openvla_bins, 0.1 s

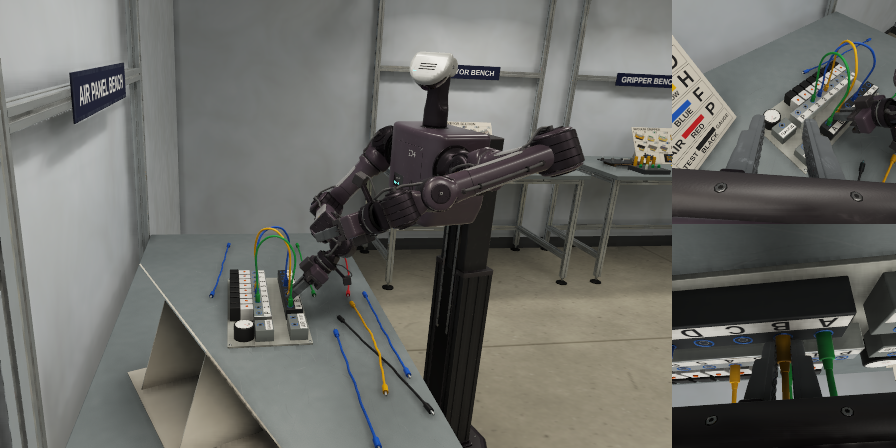R -130 202 1622, -73 68 9, 17 31 -94, 12. L -20 23 1257, -72 26 65, 61 -21 76, 33. Base. Camera 742, 5 -95 -30

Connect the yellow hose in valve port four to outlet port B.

128 128 128 128 128 128 0 128 128 128 128 128 128 77 128 128 128
